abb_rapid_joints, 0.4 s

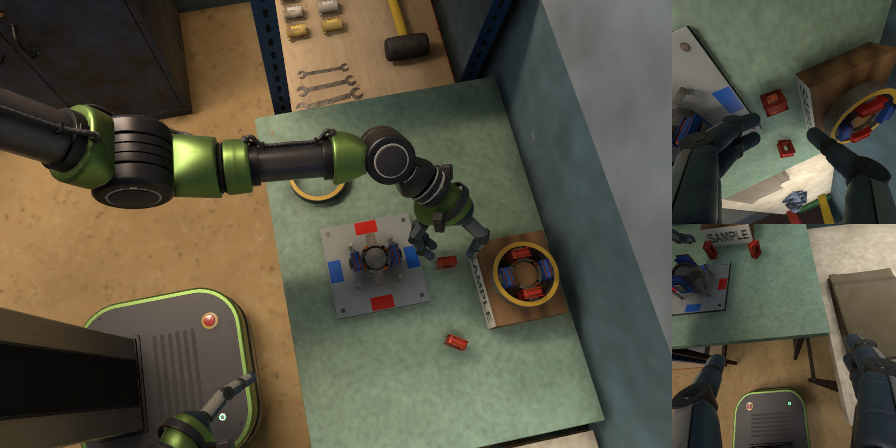R joints 2 -42 130 49 -61 59, 340 -154 129, 64 0 -77, 0 -100 0, 126, tips 0 -75 146, 12 74 147, -12 74 147. L joints -4 24 62 51 -40 140, 705 63 88, 18 -43 -89, 87 -35 34, 50, tips 0 34 145, 12 -34 147, -12 -33 146. Torso joints 772. Base. Camera 468 -118 982, 6 28 -96, 98 -20 0
T_ROB_R: MoveAbsJ [1.9,-42.3,130.1,49.0,-60.6,58.7], vmax, fine, tool0;
T_ROB_R: g_MoveTo 126.1;
T_ROB_R: Set_thumb [0.0,-74.9,145.6];
T_ROB_R: Set_index [11.5,73.7,146.7];
T_ROB_R: Set_middle [-11.5,73.7,146.7];
T_ROB_L: MoveAbsJ [-4.2,23.5,62.2,51.1,-39.7,139.6], vmax, fine, tool0;
T_ROB_L: g_MoveTo 50.4;
T_ROB_L: Set_thumb [0.0,33.9,145.2];
T_ROB_L: Set_index [11.5,-33.9,147.0];
T_ROB_L: Set_middle [-11.5,-33.3,146.3];
Set_torso [772.4];
Set_base [0.0,0.0,0.0];

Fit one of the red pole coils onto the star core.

T_ROB_R: Set_index [11.5,73.6,146.8];
T_ROB_L: MoveAbsJ [-3.7,25.2,56.8,55.9,-37.1,136.4], vmax, fine, tool0;
T_ROB_L: g_MoveTo 50.8;
T_ROB_L: Set_thumb [0.0,34.2,145.0];
T_ROB_L: Set_index [11.5,-34.0,146.9];
T_ROB_L: Set_middle [-11.5,-33.6,146.2];
Set_base [0.1,0.0,0.0];
